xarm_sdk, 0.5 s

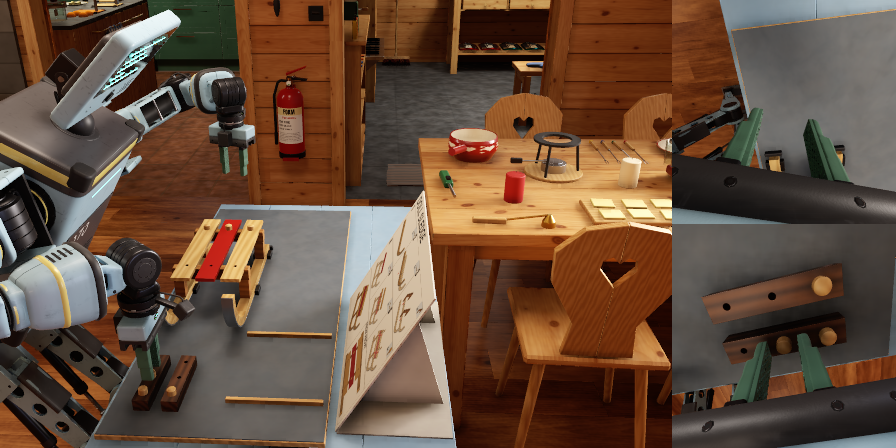R 357 -371 56, 0 0 -100, -1 -100 0, 28. L 382 326 168, 0 -1 -100, 94 -34 0, 44. Base. Camera 746 -1314 777, -5 91 -42, 100 5 -1
right.set_servo_cartesian([357.1, -371.4, 56.0, -179.7, -0.2, -0.5])
right.set_gripper_position(219)
left.set_servo_cartesian([382.1, 326.0, 168.1, -179.9, 0.5, 69.8])
left.set_gripper_position(337)
base.move(0.0, 0.0, 0.0)

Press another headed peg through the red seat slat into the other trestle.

right.set_servo_cartesian([357.1, -371.5, 50.6, -179.7, -0.2, -0.6])
right.set_gripper_position(3)
left.set_servo_cartesian([382.1, 326.1, 168.1, -179.9, 0.5, 69.8])
base.move(-0.1, -0.1, 0.0)
